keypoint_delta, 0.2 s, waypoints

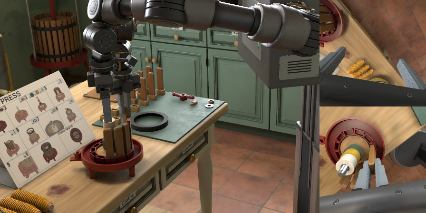R -161 712 1682, 0 100 0, 86 0 51, 11. L -184 585 1388, 0 100 0, 12 0 -99, 110. Base. Camera 916, -2 39 92, 100 6 0

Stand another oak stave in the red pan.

R501513500509500505490500494 L500500500 B500500500
